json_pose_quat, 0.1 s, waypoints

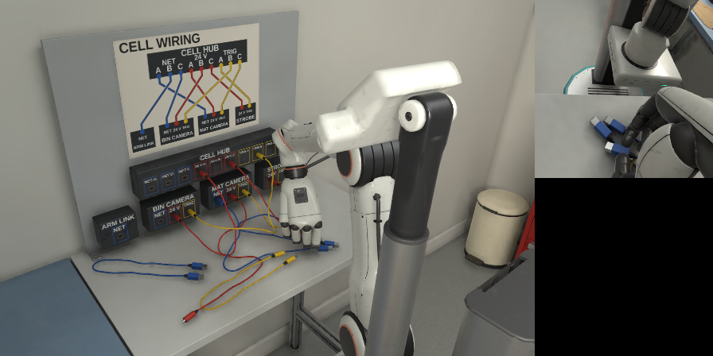R 436 -184 9, 12 -25 -96, -81 53 -23, 1, tips 24 49 154, 26 80 155, 9 62 100, -14 57 89, -30 56 80. Base. Camera -317 573 772, 69 -55 -47, -62 -79 1
{"arm": {"position": [0.436, -0.184, 0.009], "rotation": [0.006, 0.463, -0.876, 0.137], "gripper": 0.001, "thumb": [0.024, 0.049, 0.154], "index": [0.026, 0.080, 0.155], "middle": [0.009, 0.062, 0.100], "ring": [-0.014, 0.057, 0.089], "little": [-0.030, 0.056, 0.080]}, "base": [0.000, 0.000, 0.000]}

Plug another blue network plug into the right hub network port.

{"arm": {"position": [0.435, -0.186, 0.014], "thumb": [0.025, 0.057, 0.151], "index": [0.027, 0.074, 0.152], "middle": [0.009, 0.062, 0.094], "ring": [-0.015, 0.058, 0.084], "little": [-0.030, 0.057, 0.076]}}
